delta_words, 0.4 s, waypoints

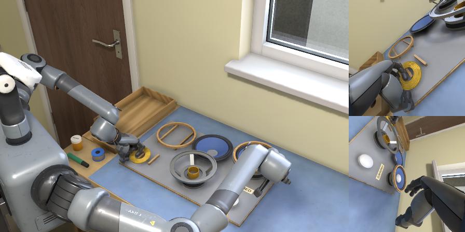R 301 1005 1043, 56 78 28, -39 -5 92, 67, tips 17 5 124, 27 88 125, 6 89 125, -13 40 66. L -213 1179 1325, 0 100 -1, -70 -1 -72, 16, tips 17 -24 107, 26 -69 109, 6 -44 75, -13 -40 67. Base. Camera 1193, -2 59 80, 100 4 0

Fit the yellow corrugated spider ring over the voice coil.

R right 0 open 1t500500500i500500500m500500500r500500500 L right 1 down 1 tipaway 0 open 1t500500500i500500500m500500500r500500499 B500500500
